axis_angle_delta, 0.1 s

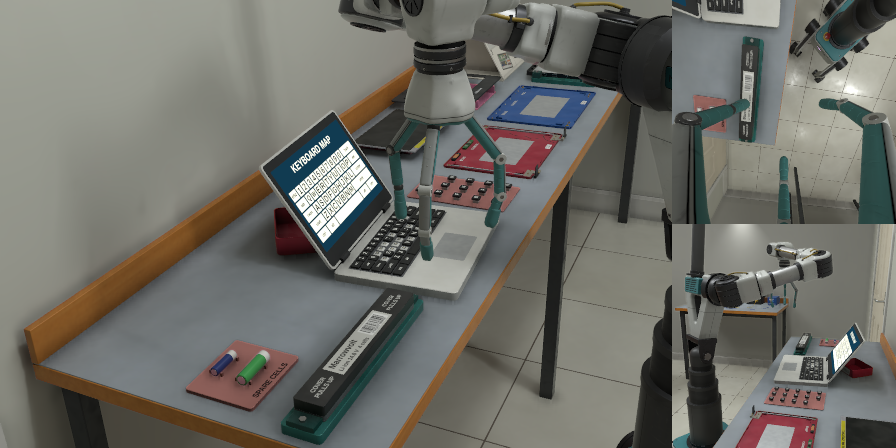R 495 -23 236, 0 0 -100, -26 97 0, 120, tips 0 -66 200, 58 33 200, -58 33 200. Base. Camera 1004 758 697, -38 -81 -44, -89 45 -5

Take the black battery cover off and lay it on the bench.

position: 3.2 -3.4 -5.4; rotation: -0.01 -0.06 1.00 9.0; gripper: 10.3; thumb: 0.0 1.0 0.0; index: -1.3 -0.7 0.0; middle: 1.3 -0.7 0.0
base: 0.0 0.0 0.0
